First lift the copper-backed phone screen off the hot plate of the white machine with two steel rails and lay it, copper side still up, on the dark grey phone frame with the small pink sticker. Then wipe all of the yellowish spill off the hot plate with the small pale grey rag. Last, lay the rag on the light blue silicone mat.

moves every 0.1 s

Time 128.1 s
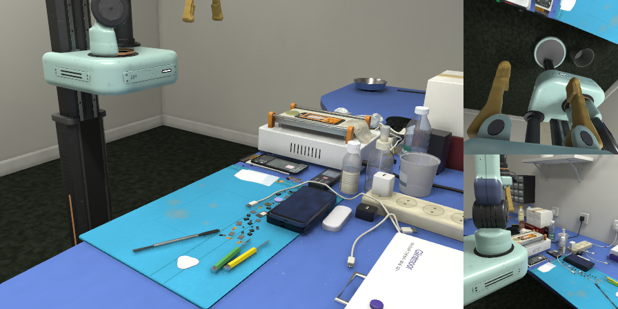C521 R483518529500600499443499418100e434456513

hold
R500502500
R500509500e500509500
R500517500e500518500
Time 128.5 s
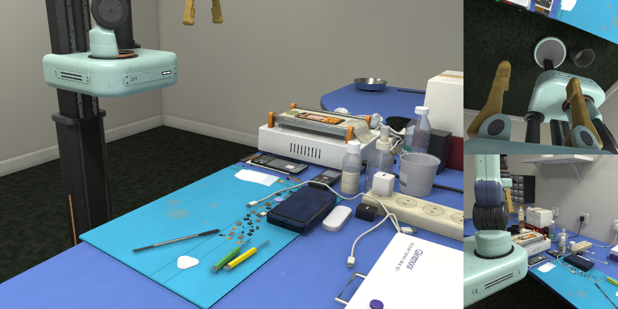C521 R483521529500600499443499418100e435457513

R500523500e500522500
R500526500e500521500
R500524500e500521500
R500521500e500521500
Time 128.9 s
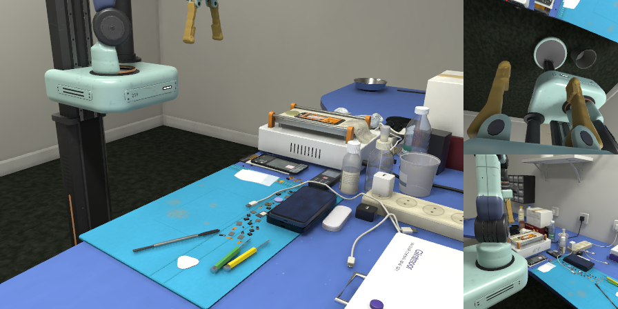C521 R483532529500600499443499418100e435466513

R499520499e499521500
R499520499e499521500
R500517500e500521500
R500510500e500516500
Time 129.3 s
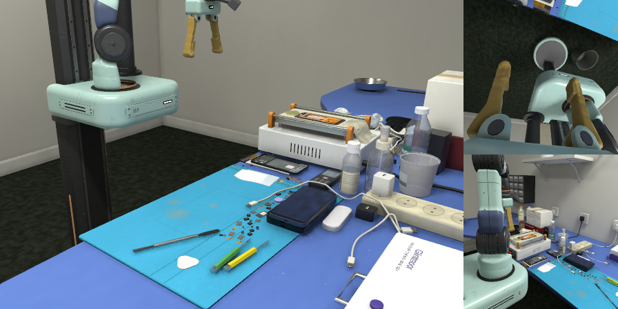C521 R483539529500600499443499418100e435475513

R500503500
hold
hold
hold
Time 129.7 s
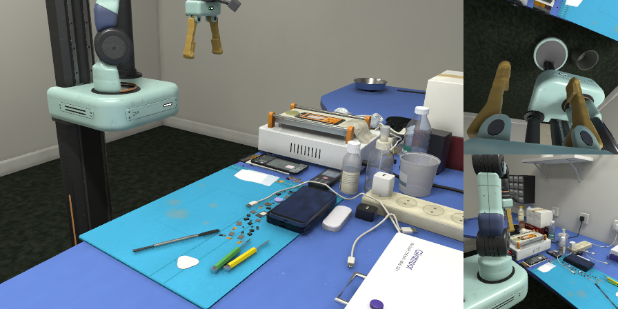C521 R483540529500600499443499418100e434477513

R502501500500500500468
R509503500498500498500
R519505499497500495500
R531509498495500492500
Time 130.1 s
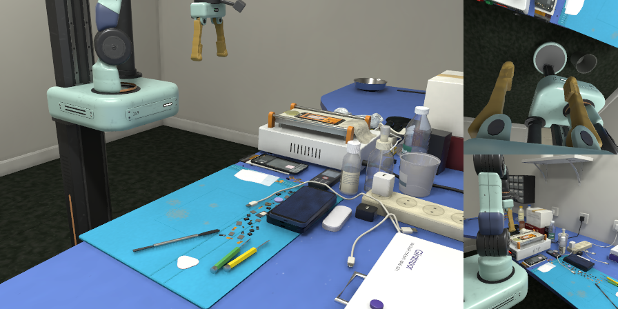C521 R488541528504600496442499418078e437477514

R541512498493500489500
R548514498491500487500
R551514498491500486500
R551514498491500486500
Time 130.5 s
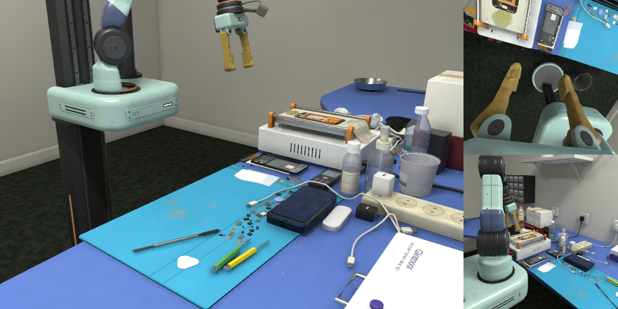C521 R509547527521596484442499418068e448480518

R551514498491500486500
R552514498491500486500
R552514499491500485500
R552514499491500485500
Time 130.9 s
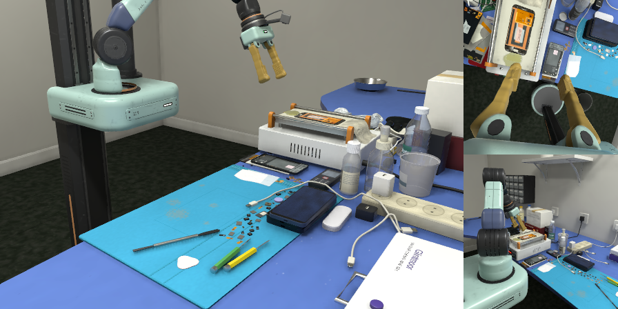C521 R530554527538588471441499419068e461488524

R550513499491499486500
R543512498491499486500
R537512499492500487500
R536515499495500491500
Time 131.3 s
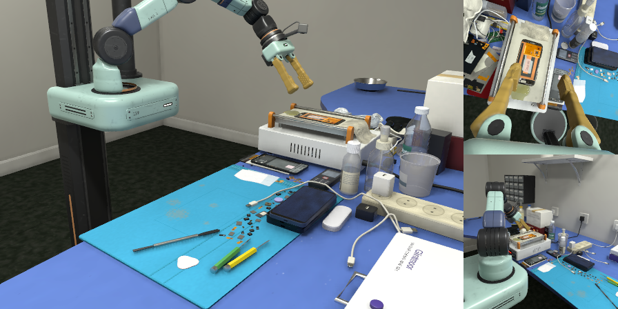C521 R548559526552576461441499419068e471499529

R536519499
R529519499500499498500
R520515500
R510509500
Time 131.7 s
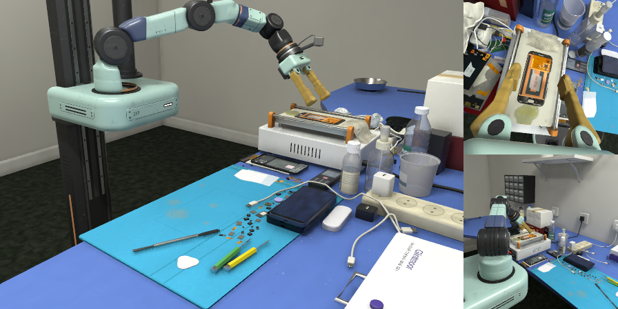C521 R558567526554575461441499419068e479515530

R503505500
R501503500
hold
hold
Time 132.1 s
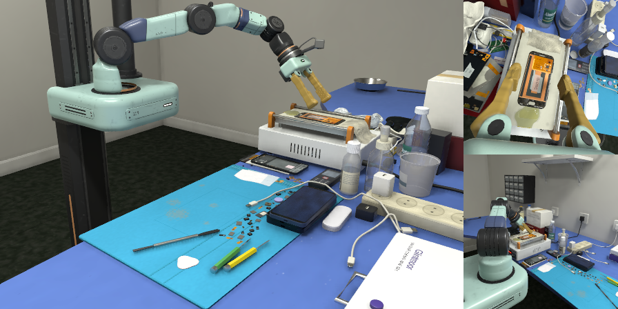C521 R559568526554574461442500419068e480517530

hold
R500506500500500499486
R500512500
R500515501
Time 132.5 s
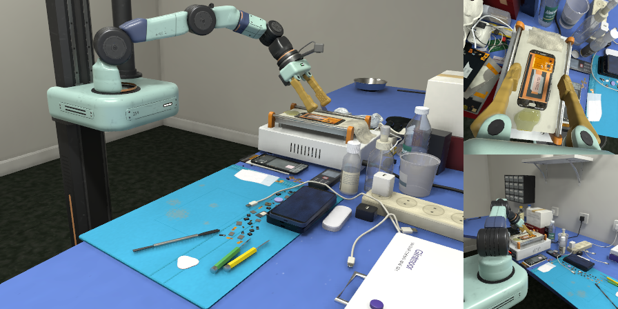C521 R559571526555574461442500419067e480518530

R500514501499501499500
R500511500
R500507500500500500500
R500506500
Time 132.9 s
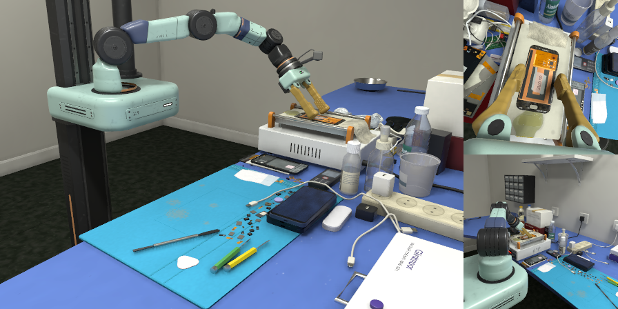C521 R559575526555573460441500419054e480521531

R500505500
R500504500
hold
hold
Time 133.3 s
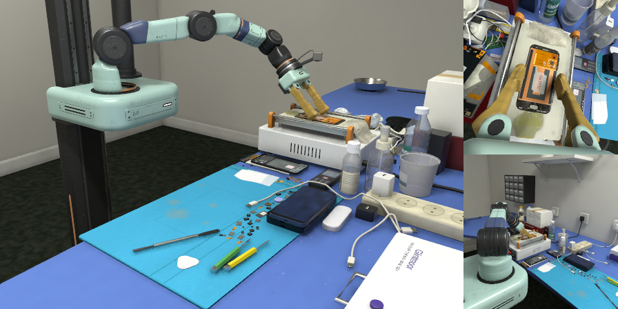C521 R559576526556573460441500419054e480521531

R500504500500500501508
hold
hold
hold
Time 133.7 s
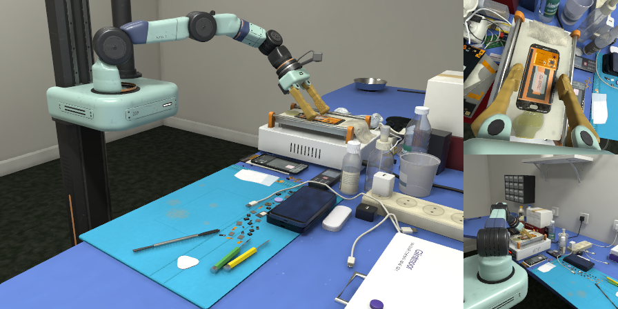C521 R559576526555573460441500419062e480522531

hold
hold
hold
hold
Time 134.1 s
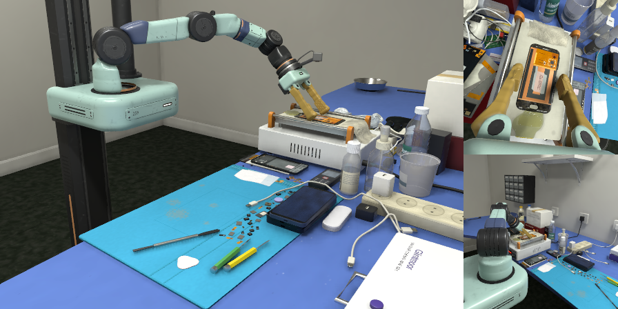C521 R559576526555573460441500419062e480522531

R501503499500500500492
hold
hold
hold
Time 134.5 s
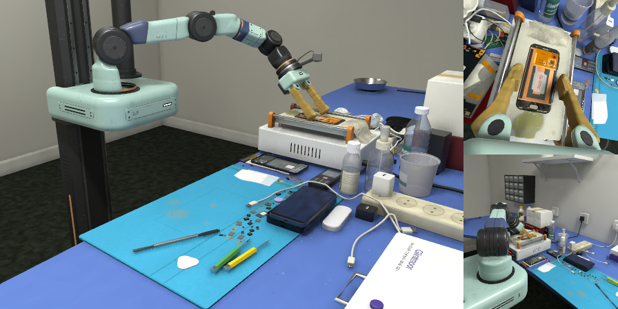C521 R559576526555573460441500419062e480522531

hold
hold
hold
hold
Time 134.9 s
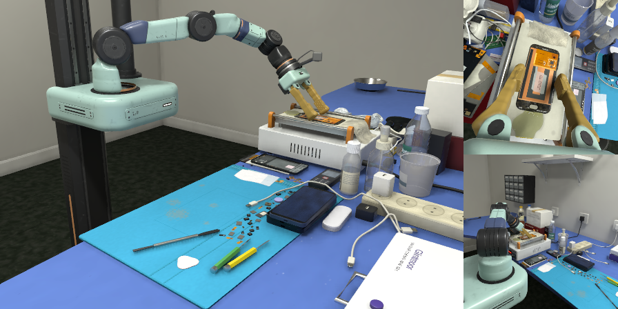C521 R559576526556573460441500419055e480521531

R501501499
R501499499
R501497500
R500496500
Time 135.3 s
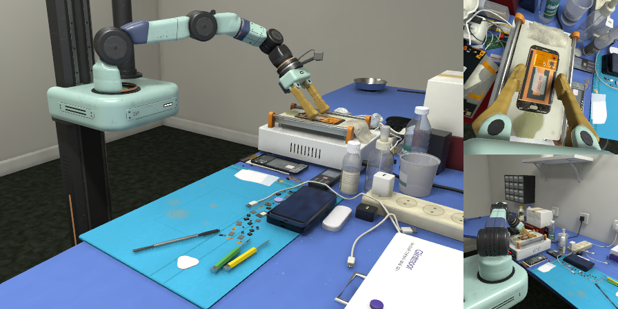C521 R559575526555573460441500419054e480521531

hold
hold
hold
hold
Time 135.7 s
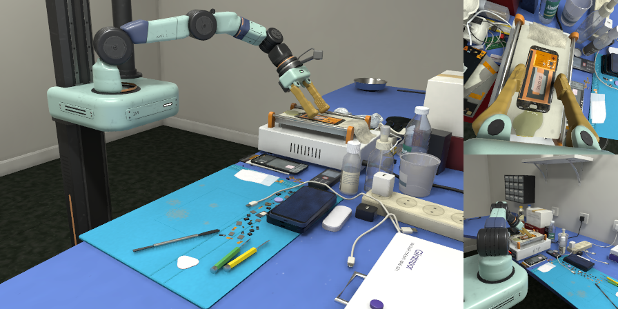C521 R559575526555573460441500419054e480521531

R500500500500500500508
hold
hold
hold
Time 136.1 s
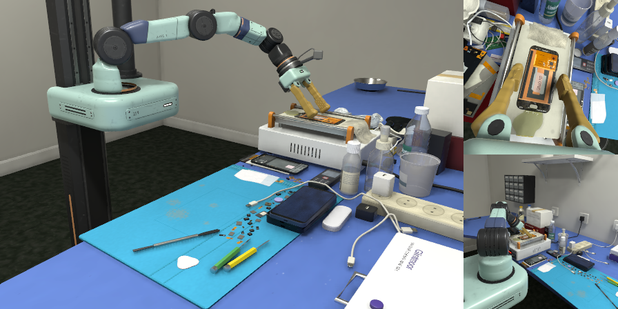C521 R559575526555573460441500419062e480521531

hold
hold
R500501499
R500503499
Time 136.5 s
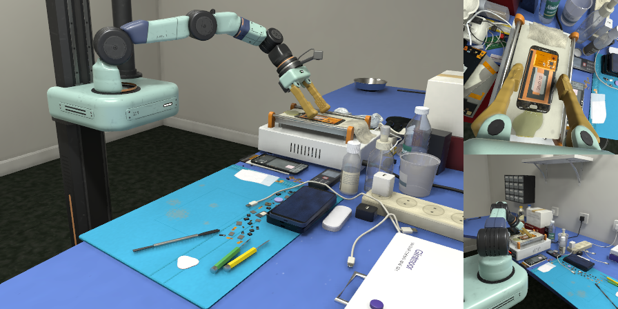C521 R559575526555573460441500419062e480521531

R500505500
R500506500
R500506500
R500508500
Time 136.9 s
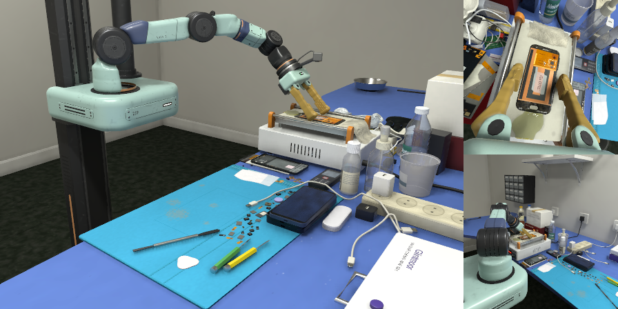C521 R559576526556572459441500419062e481522531

R500509500
hold
hold
R500509500501500501492
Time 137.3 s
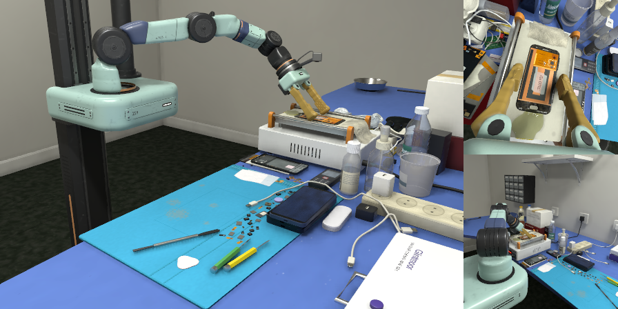C521 R559576526556572459442500419062e481522531

hold
hold
hold
hold
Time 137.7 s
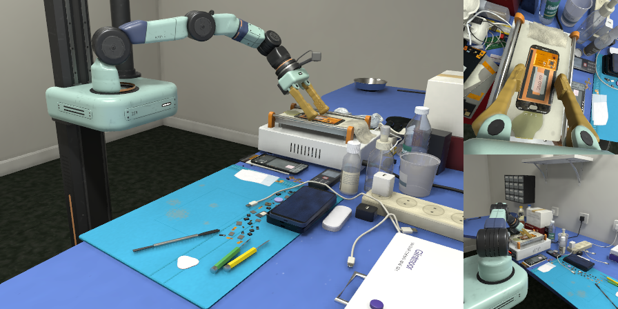C521 R559576526557572460442500419055e480521531

R501510500
hold
hold
R501510500501501502495
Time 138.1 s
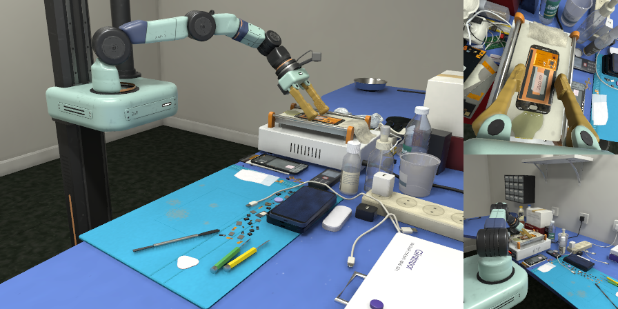C521 R559576526557572460442500419055e480521531

hold
hold
hold
hold
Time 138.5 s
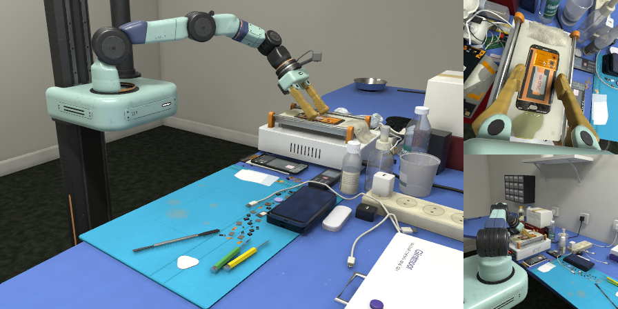C521 R559576526556572460442500419054e481522531

hold
R501506500
R501503500
R501500500
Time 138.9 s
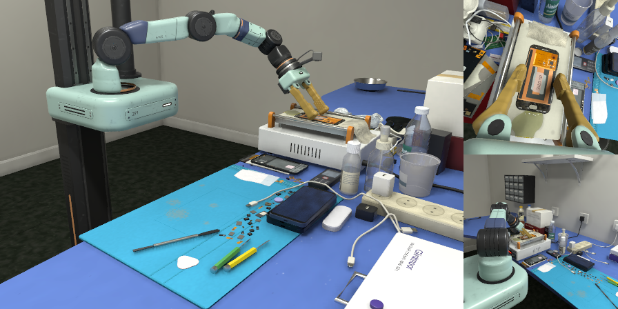C521 R559575526555573460441500419050e480521531

R501498500
R501497500
hold
hold
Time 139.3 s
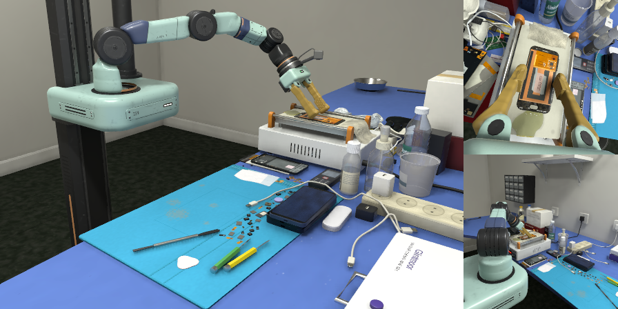C521 R559575526555573460441500419050e480521531

hold
hold
R500500500500500500507
hold
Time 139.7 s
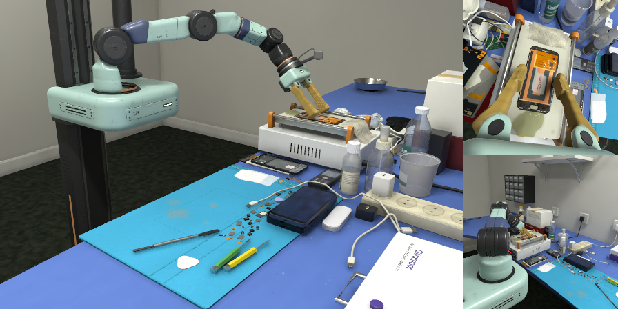C521 R559575526555573460441500419050e480521531

hold
hold
hold
hold
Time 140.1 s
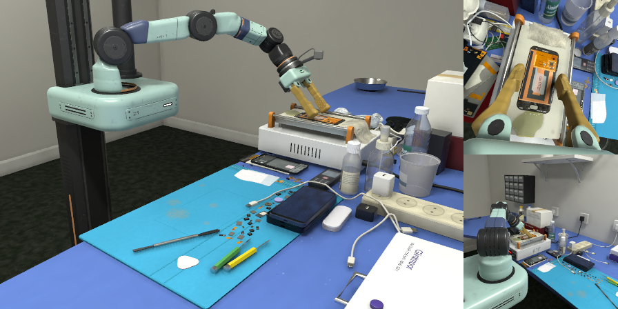C521 R559575526555573460441500419057e480521531

hold
R500502500
R499504500
R499506499
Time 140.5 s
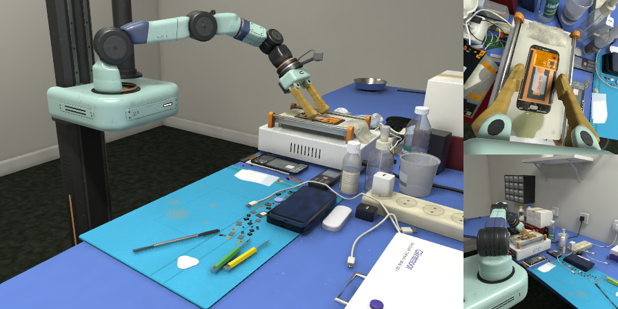C521 R559576526555573460441500419057e480521531

R499506499
R500506500
hold
R500505500
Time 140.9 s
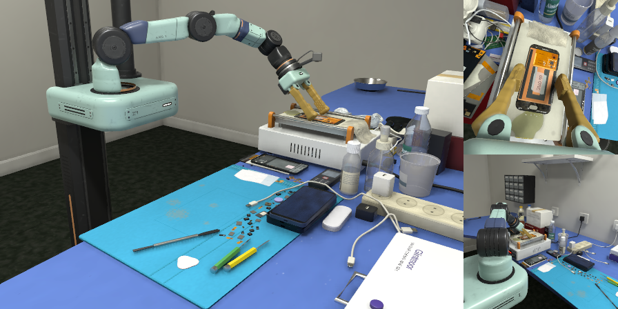C521 R559576526556573460441500419057e480522531

hold
hold
R500505500500500501497
hold
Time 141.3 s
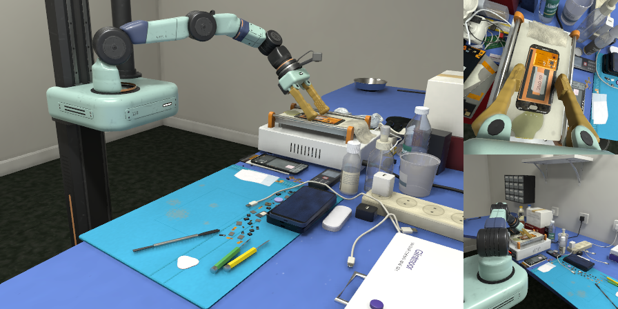C521 R559576526556573460441500419057e480521531

hold
hold
hold
hold
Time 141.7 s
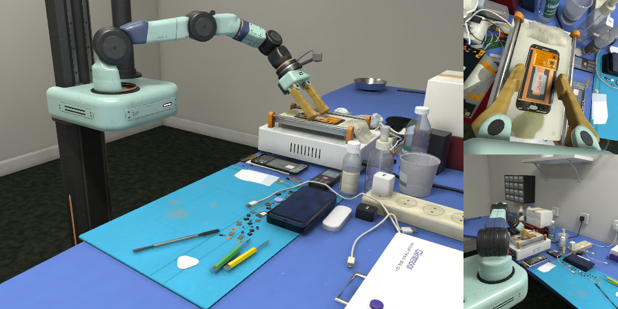C521 R559576526556573460441500419056e480521531

R500503500
R500500500
R500498500
R500497500
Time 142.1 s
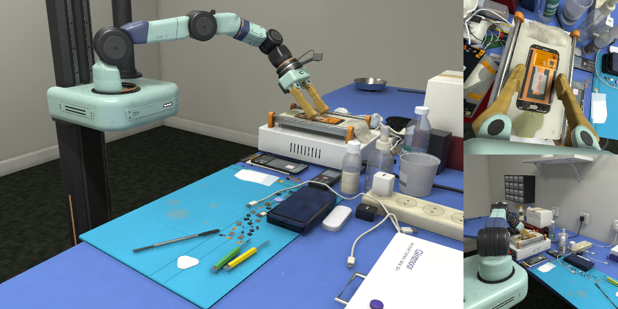C521 R559575526555573460441500419054e480521531

R500497499
hold
hold
hold
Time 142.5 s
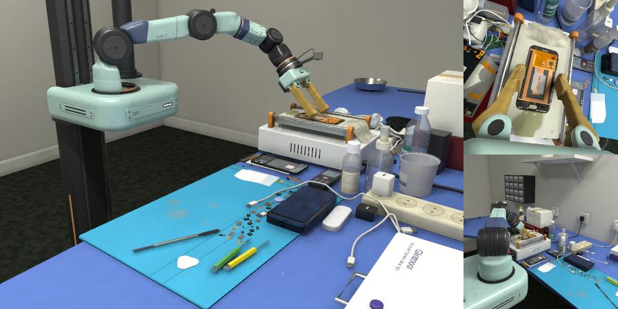C521 R559575526555573460441500419054e480520531

R495500504503500503503
R489499507505500507500
R485499510507500510500
R484500511508500511500
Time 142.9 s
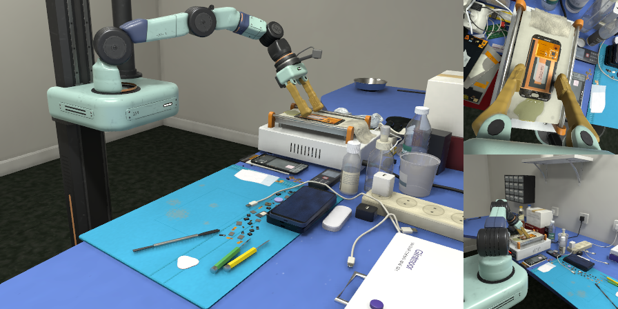C521 R554575530547582466441500419057e480519531

R487500509507500509500
R491501506505500507500
R495504503
R497507501
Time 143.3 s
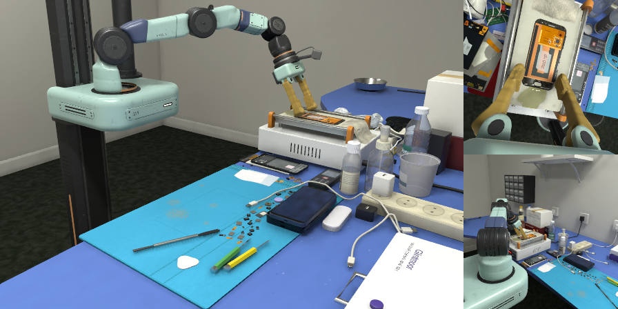C521 R551576532540587471441500419057e480519530

R499507500
R500506500
hold
hold
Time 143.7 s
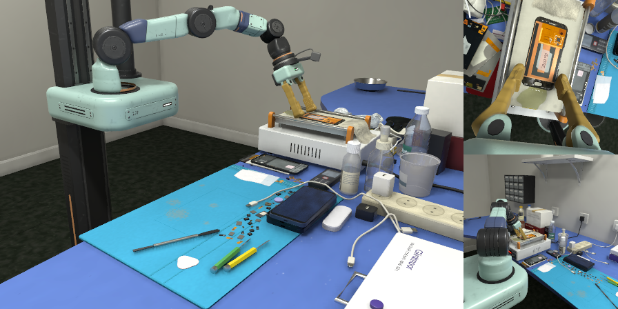C521 R551576532540587471441500419057e480519531

R500505500500500501497
hold
hold
hold
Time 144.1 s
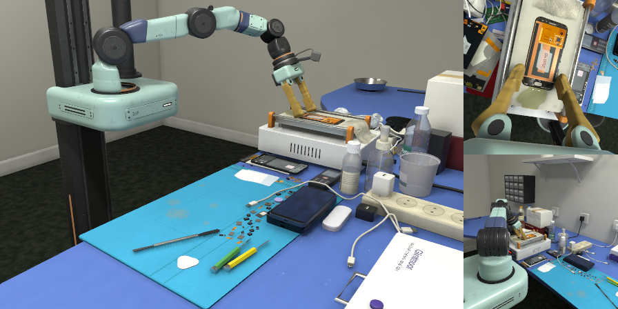C521 R551576532540587471441500419057e480519531

R500505499
hold
hold
R499505498502497502500
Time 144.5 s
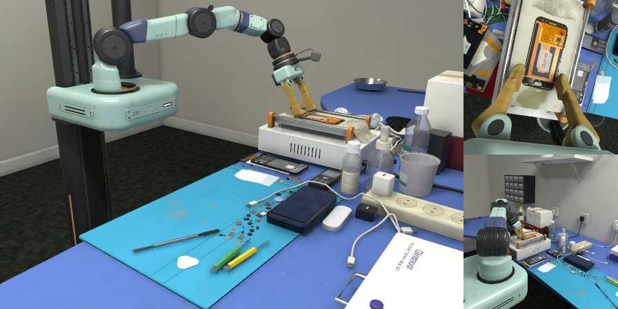C521 R551576532540587471442500419056e480519531

R499505498503493504500
R499505497502490505500
R499506496502489505500
R498506496502490505500
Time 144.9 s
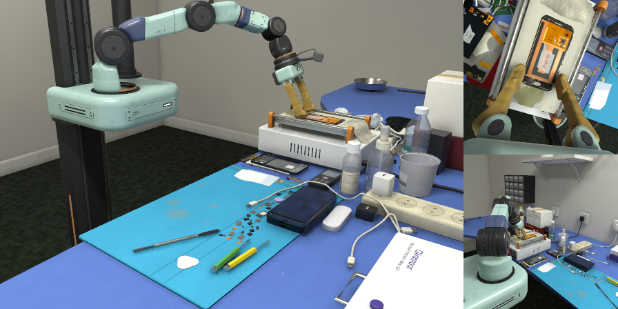C521 R551577532539590481453501411055e480515527

R497505496501490506500
R498505496501490506500
R498505496501490507500
R497505496501490507500
